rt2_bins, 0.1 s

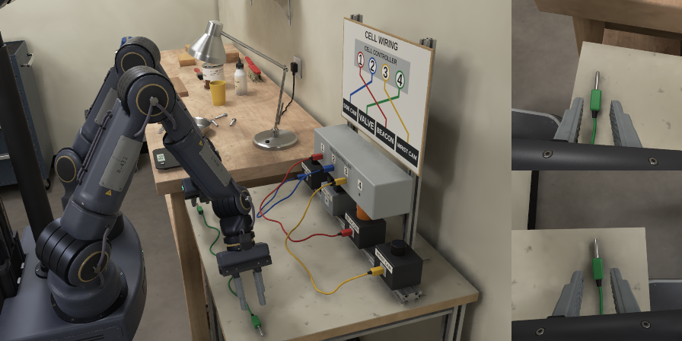R 402 -244 51, 4 -48 -88, -100 -8 0, 31. L 365 238 51, -4 57 -82, 100 8 0, 31. Base. Camera 225 -1081 801, 21 87 -45, 96 -26 -5

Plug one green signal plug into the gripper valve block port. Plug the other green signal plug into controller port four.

0 128 125 121 128 128 128 183 129 131 121 128 128 128 183 128 128 128
